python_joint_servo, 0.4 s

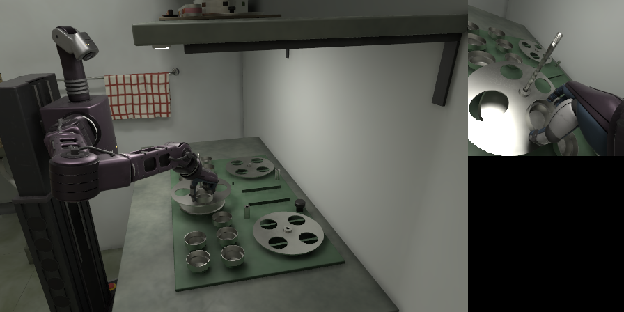R joints 104 69 -112 126 81 -43 27, 427 -155 931, -9 11 -99, 80 60 0, 37, tips 13 5 105, 13 72 105, 6 37 53, -8 35 47, -19 35 43. Torso joints 617. Base. Camera 499 -1017 1424, 3 92 -39, 100 -4 -3
arm.servo_j([1.813, 1.196, -1.946, 2.199, 1.408, -0.753, 0.470])
arm.gripper.move(0.037)
arm.move_thumb(0.013, 0.005, 0.105)
arm.move_index(0.013, 0.072, 0.105)
arm.move_middle(0.006, 0.037, 0.053)
arm.move_ring(-0.008, 0.035, 0.047)
arm.move_little(-0.019, 0.035, 0.043)
torso.move(0.617)
base.move(0.000, 0.000, 0.000)

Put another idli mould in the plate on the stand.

arm.servo_j([1.914, 1.115, -1.938, 2.173, 1.475, -0.798, 0.498])
arm.gripper.move(0.051)
arm.move_thumb(0.013, -0.004, 0.105)
arm.move_index(0.013, 0.083, 0.105)
arm.move_middle(0.006, 0.036, 0.060)
arm.move_ring(-0.008, 0.034, 0.052)
arm.move_little(-0.018, 0.034, 0.048)
